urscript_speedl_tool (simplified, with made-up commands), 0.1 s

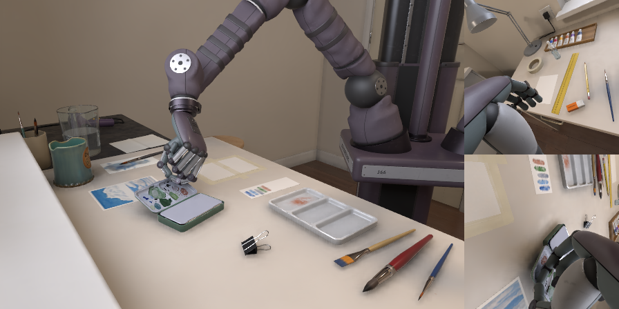R -140 306 698, -55 81 -21, 74 35 -57, 0, tips 17 33 121, 18 45 123, 7 36 69, -9 35 60, -23 34 54. L 476 133 506, 0 100 0, 16 0 99, 114, tips 15 24 137, 21 -109 141, 4 -109 141, -13 -110 136, -28 -111 118. Camera 338, 0 33 94, 100 0 0

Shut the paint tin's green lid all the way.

right: speedl(in_tool([-0.020, 0.000, -0.038, 0.49, -0.01, -0.32]), a=5)
right: rq_move(255)
right: set_thumb([0.000, 0.011, -0.001])
right: set_index([0.000, 0.000, 0.000])
right: set_middle([0.000, 0.000, 0.000])
right: set_ring([-0.001, 0.007, -0.010])
right: set_little([0.000, 0.000, 0.000])
left: speedl(in_tool([0.000, 0.000, 0.000, 0.00, 0.00, 0.00]), a=5)
left: rq_move(0)
left: set_thumb([0.000, 0.000, 0.000])
left: set_index([0.000, 0.000, 0.000])
left: set_middle([0.000, 0.000, 0.000])
left: set_ring([0.000, 0.000, 0.000])
left: set_little([0.000, 0.000, 0.000])
